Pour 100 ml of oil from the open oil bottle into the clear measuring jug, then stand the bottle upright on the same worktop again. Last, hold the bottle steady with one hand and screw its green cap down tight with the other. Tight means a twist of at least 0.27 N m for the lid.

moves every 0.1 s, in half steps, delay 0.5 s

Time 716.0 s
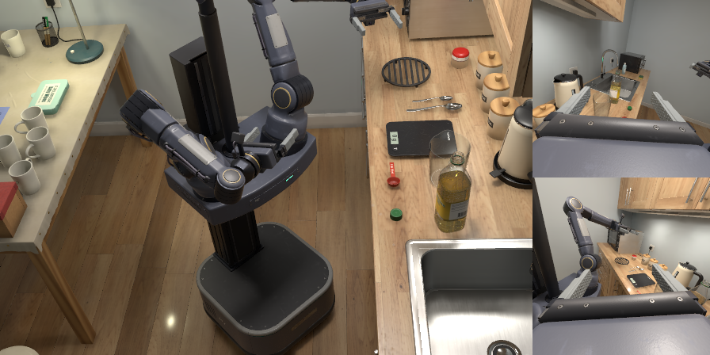C544 R476774574548507587586475455110e392748574 L558774680527507404404493473110e468753720

hold
L499504495503502499500
L498510483505508499500
L500518465510514499500
R497498501 L499528451514520499460
L500536437520524498460
L499542430523528497470
L498546425525528496500
R500500500 L499552418526528495500
L498556416527526493500
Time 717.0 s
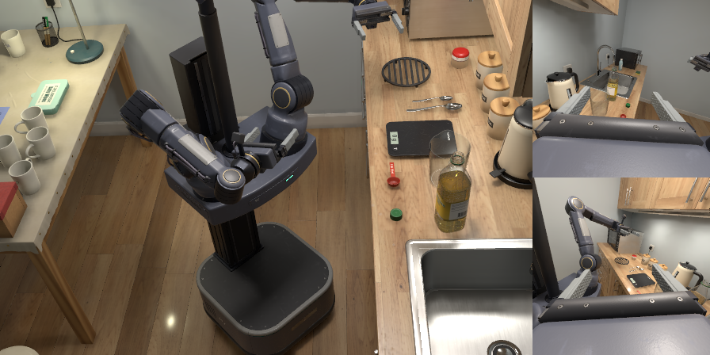C544 R476773574548507587586475455110e392748574 L558777674518514403402495481096e472751719

L498558413527524493500
L499560411528522491500
L499562411527520490500
L499562414527516490500
L498562416525510489500
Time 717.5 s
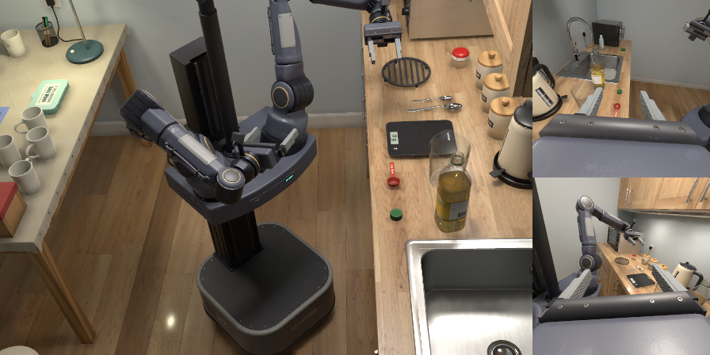C544 R476774574548507587586475455110e392748574 L558790653495535406400501506066e486747713

L497564417525506489500
L497566415525504489500
R504502500499502502500 L497564417523498488500
R513508498497506505500 L496566416523494488500
R526514495496514511500 L495566421524490491500
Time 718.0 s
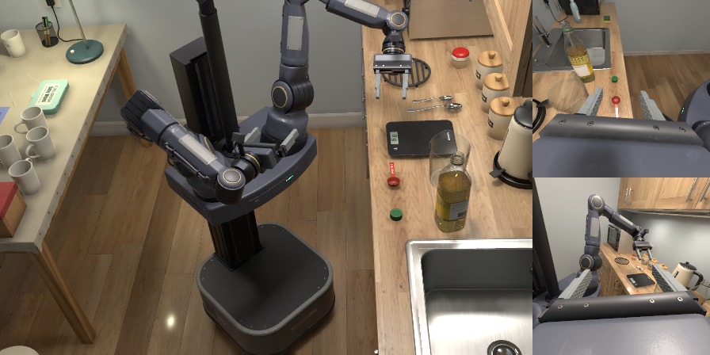C544 R476774574548507587586475455110e392748574 L558807630484558420403505523066e500744703

R542522492494520518500 L495570421524484491500
R555528488492524521500 L494570423524478491500
R561532487491526523500 L493568424521476492500
R562532485490528524500 L492568426520474493500
R562532485490528524500 L492566430521470496500
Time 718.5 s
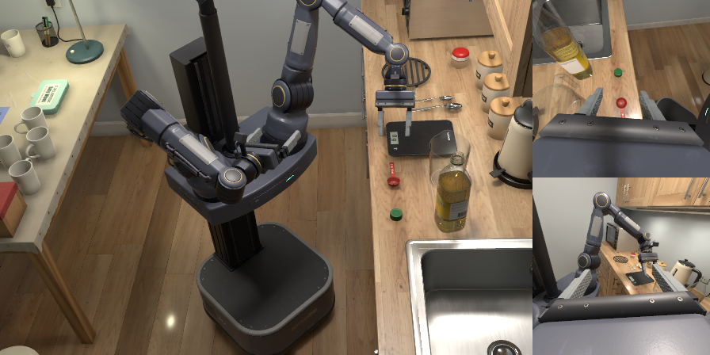C544 R478775573551509586585477452110e393748574 L558823609490574433403509524066e508744693

R556530487490528522500 L491560439518468497500e476510379
R552528486491526520500 L490552450516470496500e464512386
R540522491493520517500 L492538463511476497500e467514414
R531516495495514513500 L495526474508484498500
R515508497498508508500 L498514487503490499500
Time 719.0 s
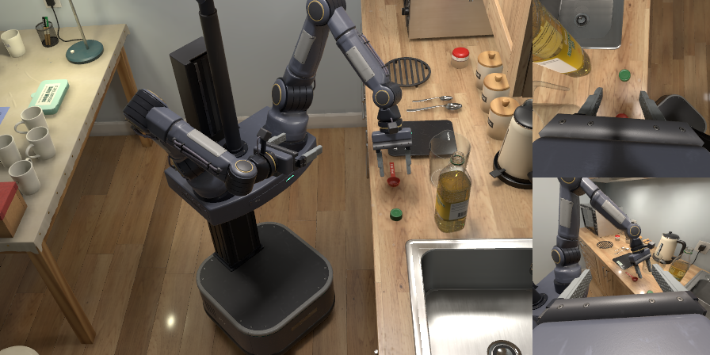C544 R495784569566529569574491433110e395748574 L556844587508587452401511504066e515745666

R504502500
hold
hold
hold
hold
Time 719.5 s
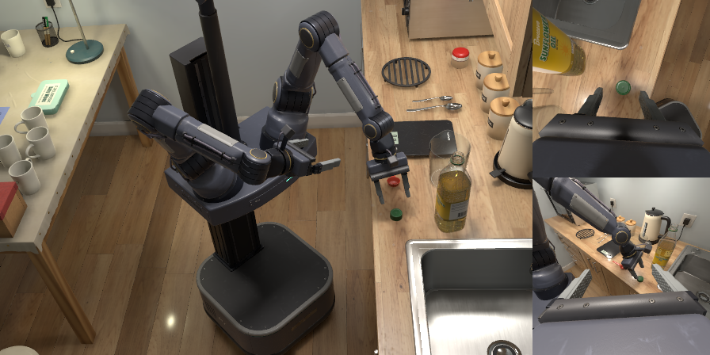C544 R505789566571542557564496423110e398748574 L555854577518591463402514487066e508748645

hold
R499498506 L498498503
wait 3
L499504502505500503500
L500508500511500504500
L501514498517500507500
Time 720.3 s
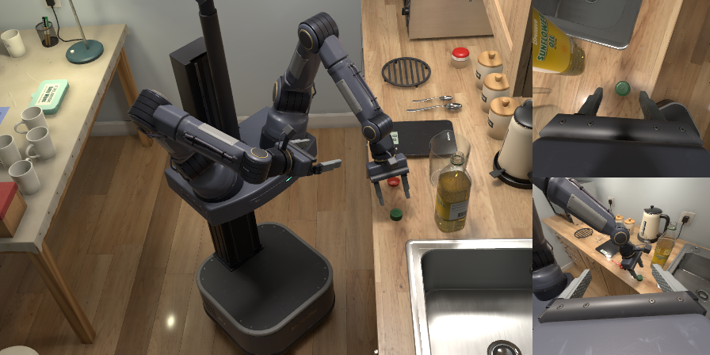C544 R505789567571542556563496423110e398748574 L555854577518591463402514486066e508748645

L502518497522500510500
L504522498527500513500
L502524497530500515500
L502524497529500514500
L502522497525500512500
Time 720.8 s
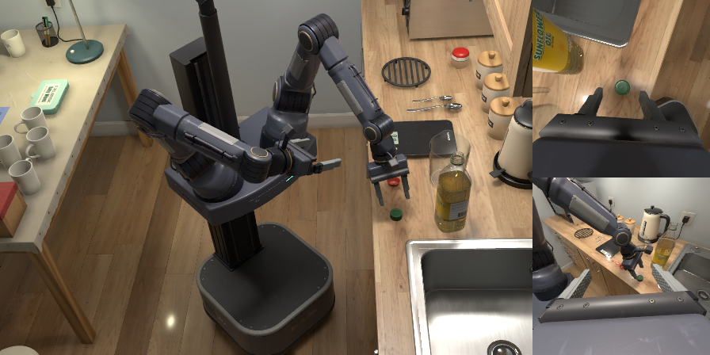C544 R505789567571542556563496423110e398748574 L555855577516593468402512487066e508750641

L501520498520500509500
L500520500513500505495
L499522502
L499522502502500501500
L499512502500500500495
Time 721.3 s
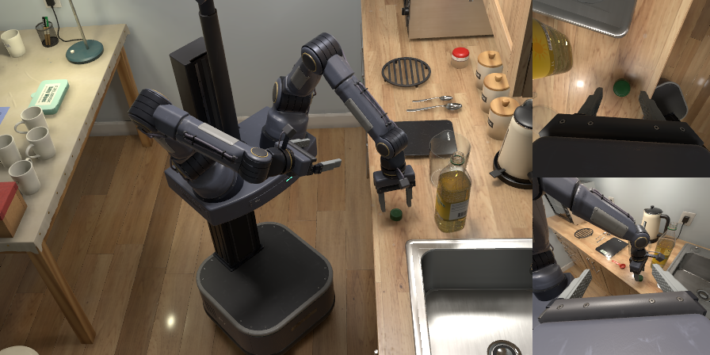C544 R505789567571542556563496423110e398748574 L556861576504600492401503489066e510759627

hold
L499498502500500500495
hold
L499500502500500500495
hold
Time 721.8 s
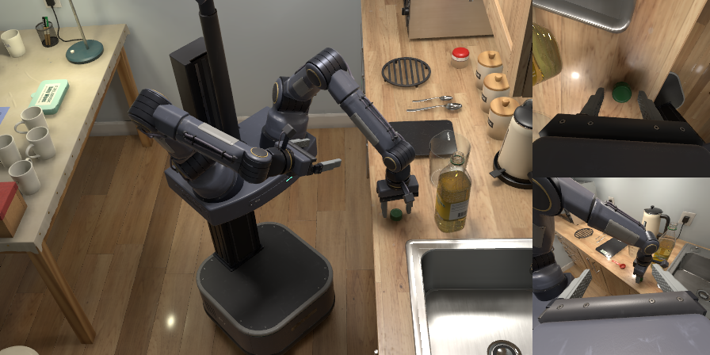C544 R505789567571542556563496423110e398748574 L556867575500600501401500489056e512764622

L499498502500500500495
hold
L499498502500500500495
hold
L499500502500500500495
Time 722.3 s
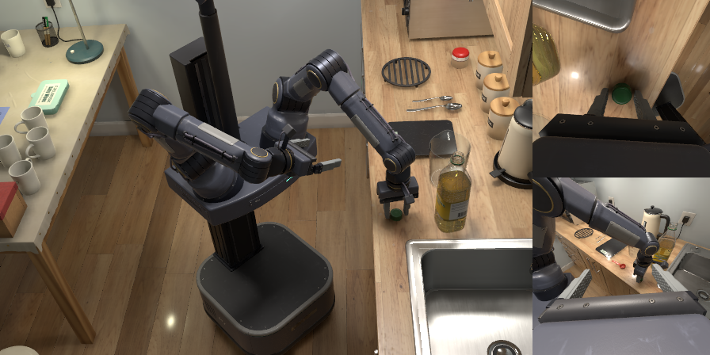C544 R505789567571542556563496423110e398748574 L556867575500600501401500489046e512764622

hold
L501500503500500500495
L501500503500500500504
hold
L499498502
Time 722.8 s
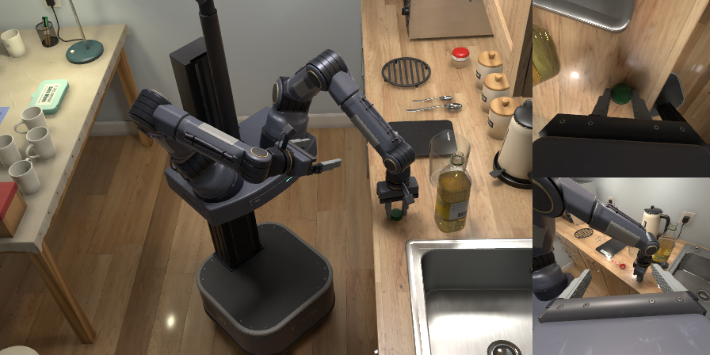C544 R505789567571542556563496423110e398748574 L556867575500600501401500489036e512764622

L498486503498500499500
L495470509494498499500
L486460529488496497500
L475460550481494493500
L466464570477492491500
R501500503 L460470583475490492500
R513506498500502500500 L460474588473490491500
R530512497500504500500 L460476588473490491500
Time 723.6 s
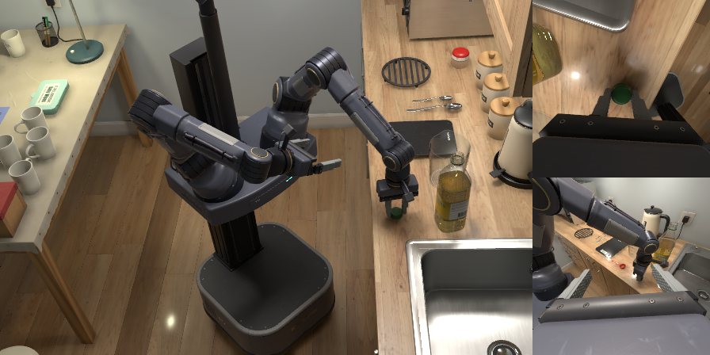C544 R505789567571542556563496423110e398748574 L556864576500600499401500488036e511762624

R552522494501504498500 L469476588470488492500
R572532489502506497500 L480478590468488491500
R589540483504508498500 L499482590468488491500
R593542483504508498500 L516486584469488489500
R596544482504510498500 L534492576469488489500
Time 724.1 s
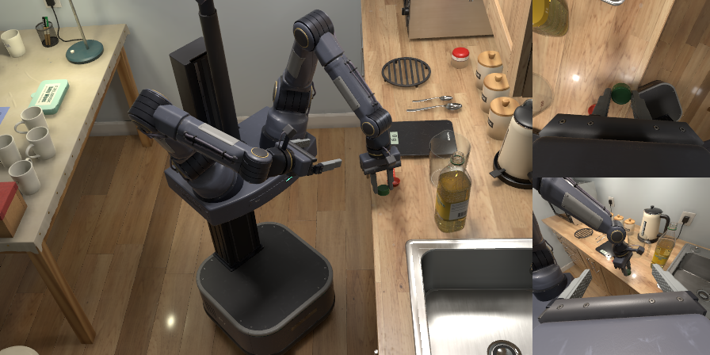C544 R507790566572542556563496422110e400748572 L546855596510597476402505479036e503743657

R596544482502510497500 L547496569468490491500
R599542481502510497500 L567496567469488489500
R596542482502510497500 L577500562469488489500
R597544480505510496500 L587504558471488490500
R594542481505508496500 L587506558471490490500
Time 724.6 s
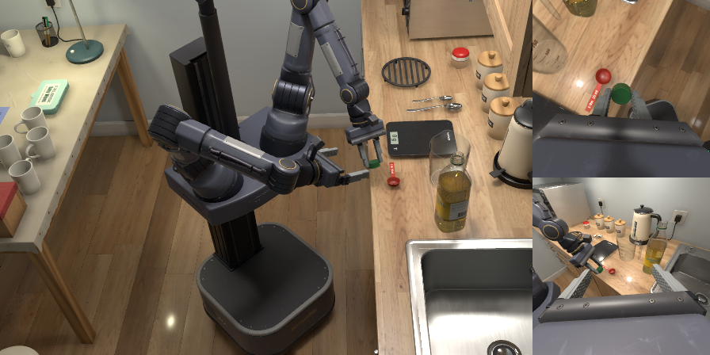C544 R525799563575539554559497419110e413754562 L545850616521586453405506468036e505742689

R590540481502508497500 L580504554473490491500
R578534485502508497500 L569502548476490493500
R561526487 L553502536482492494500
R538516490501506498500 L534500522489494496500
R517506494501504498500 L515498511
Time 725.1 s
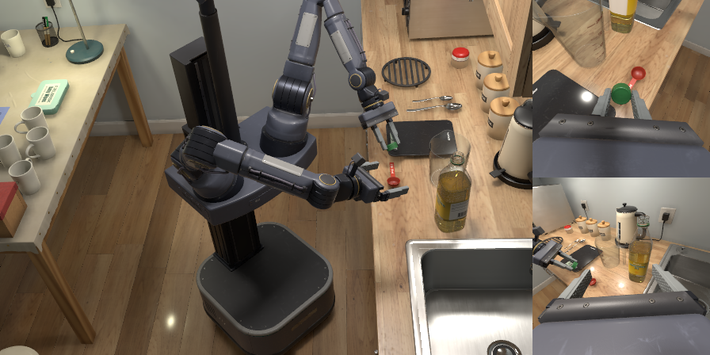C544 R552811558580536549552499415110e434766553 L562850633533567433409503458036e514761725

hold
L497498501498500499500
hold
hold
hold
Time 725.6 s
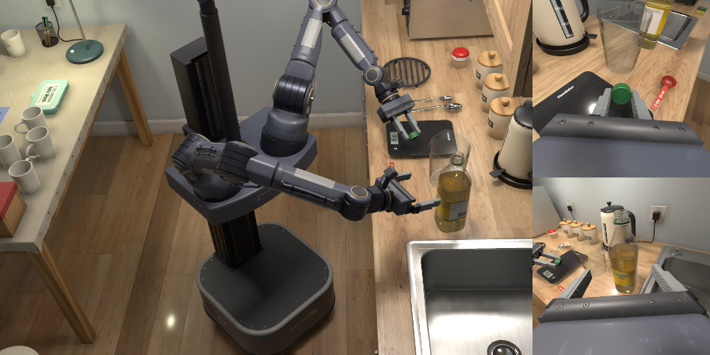C544 R571820555583534544547500412110e451779552 L580852644542550425413500451036e515787746

hold
R496498500 L497496498
R495498497 L495496497
hold
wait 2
R506508506
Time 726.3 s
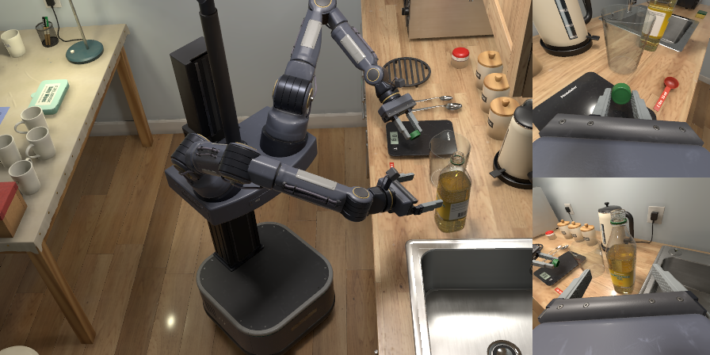C544 R572819554583533544547500412110e451779552 L580852644543550424413500451036e515788747

R516520512
R533538519
R548550526
R555560532499500502500
R559566534
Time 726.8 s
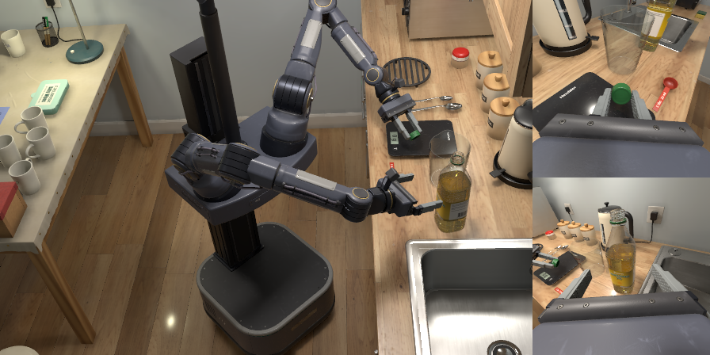C544 R571820554583533544547500412110e450779552 L579852644543550424413500451036e515788747

R555562532 L497496501
R551554528500500500496
R544540524
R538530522
R529522517
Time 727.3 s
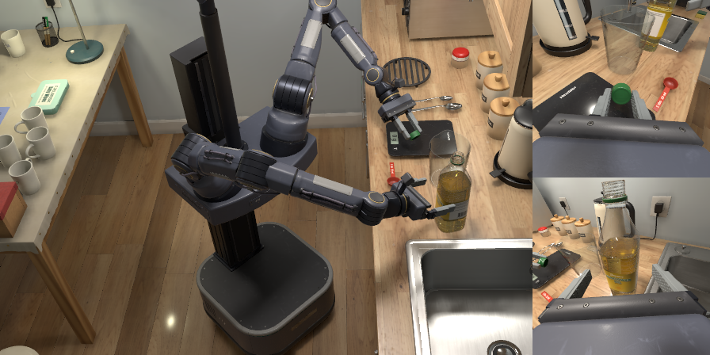C544 R585834561583534545548500412110e464791556 L579852644543550424413500451036e515788747

R521516515
R509508508500500500496
hold
R498496499500500500496
hold
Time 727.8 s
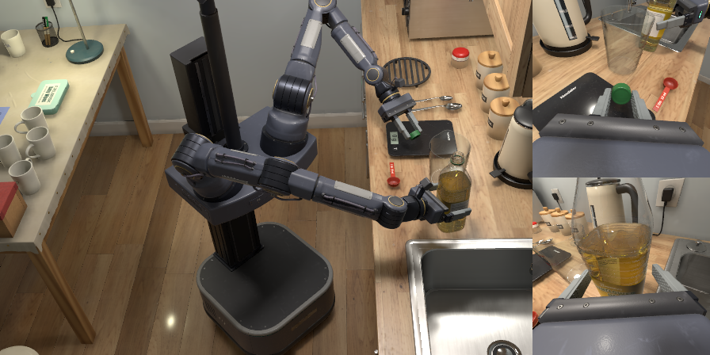C544 R597845567583534545548500412106e475805563 L580851644543550424413500451036e515788747

R497498501500500500496
hold
R496498500501500498496
hold
R497498501498500499496
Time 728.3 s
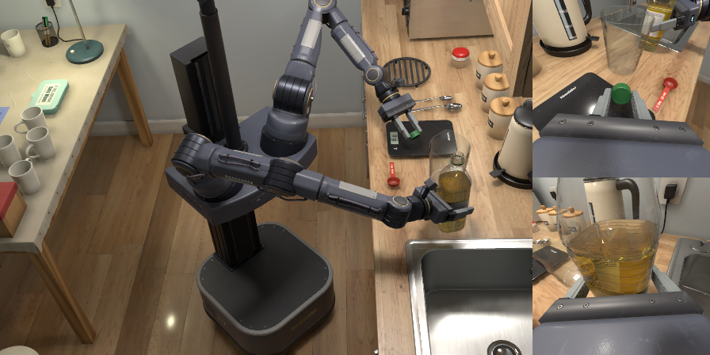C544 R598846568582534545548500412098e477807564 L579851644543550424413500451036e515788747

hold
R496498502500500500496
hold
R495498501500500500496
hold
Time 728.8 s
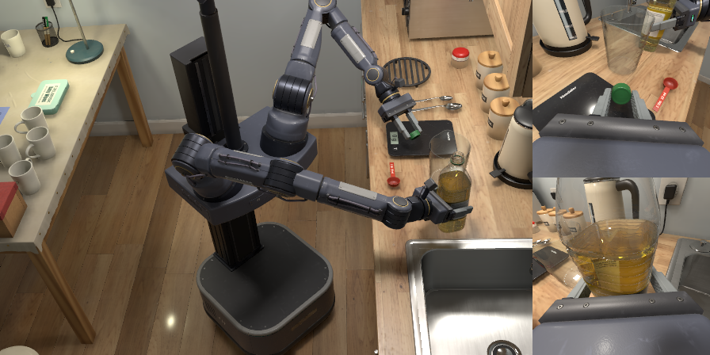C544 R598846568583534545548500412086e477807564 L580851644543550424413500451036e515788747

R496498500500500500496
R496498500500500500505
hold
R497496501500500500505
R497484501
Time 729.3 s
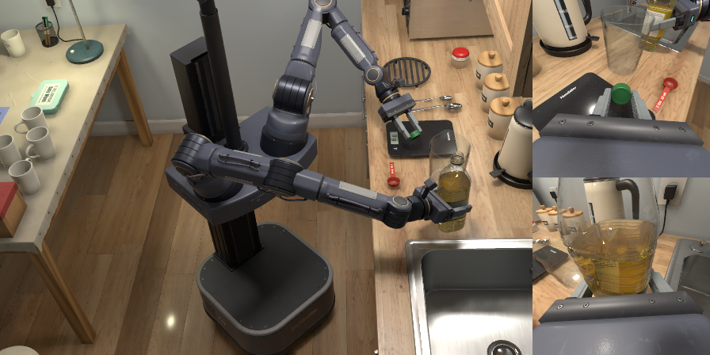C544 R598846568583534545548500412082e477807564 L580852644543550424413500451036e515788747

R496470500
R494452499496504500500
R492446498489510498505
R488460497482516499500
R483482497478520499500
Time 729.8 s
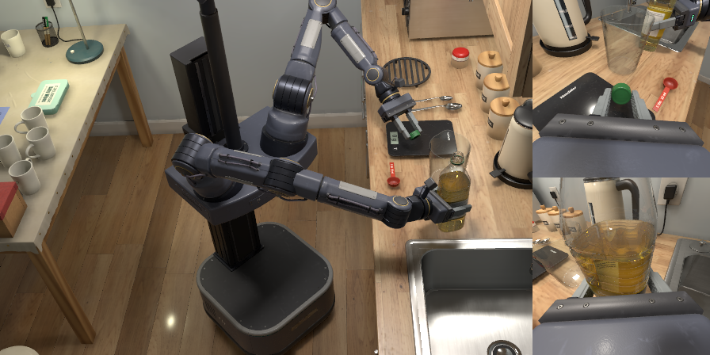C544 R598846568583534545548500412079e477807564 L579851644543550424413500451036e515788747

R481494496473524498500
R480496495472524500500
R481496493471524502500
R481498493469524501500
R480496495472524500500
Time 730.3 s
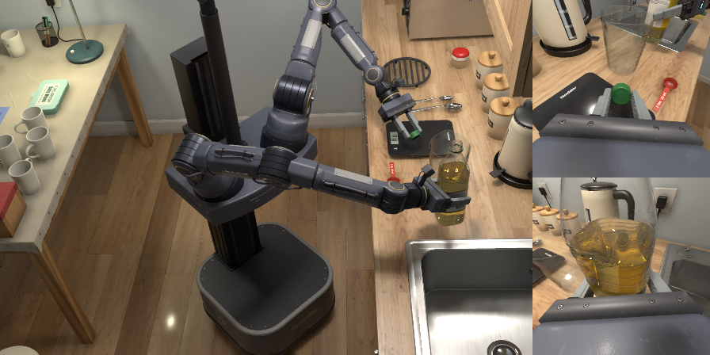C544 R597838568586538534540491409078e473796565 L580851644543550424413500451036e515788747

R481496493472524500500
R481494493472526500500
R480494495470526499500
R478494494470524499500
R479494492472524500500
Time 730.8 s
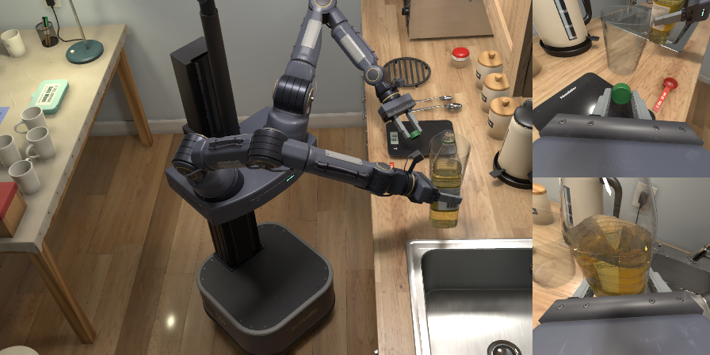C544 R593839566590543504520467408078e468782568 L580852644543550424413500451036e515788747

R479494492470524499500
R480492495470524499500
R478494494470526499500
R480492495472526500500
R479494497471524502500
